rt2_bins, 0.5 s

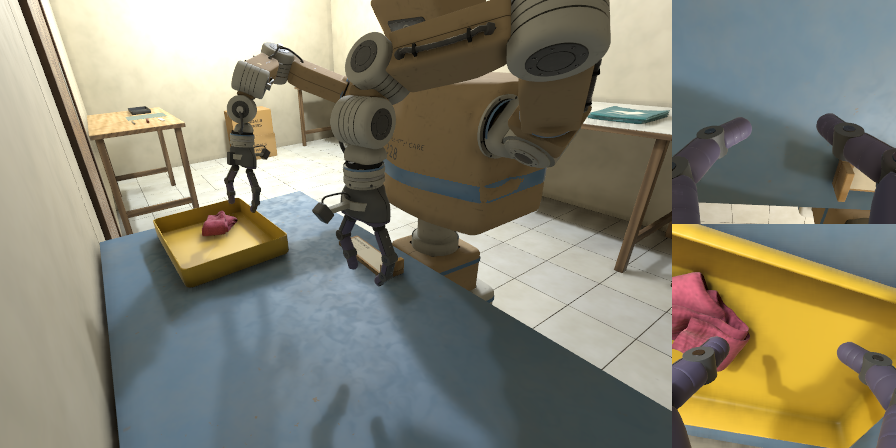R 467 -225 94, 18 6 -98, -37 93 -1, 77, tips 0 -47 146, 0 46 147. L 379 256 122, 0 0 -100, 20 -98 0, 46, tips 0 31 146, 0 -31 146. Base. Camera 639 695 450, -39 -81 -43, -89 45 -5

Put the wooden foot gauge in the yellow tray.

0 79 192 129 129 127 199 98 128 128 128 128 128 128 128 146 128 128 128 128 163 128 128 128 128 128 128 128 128 128
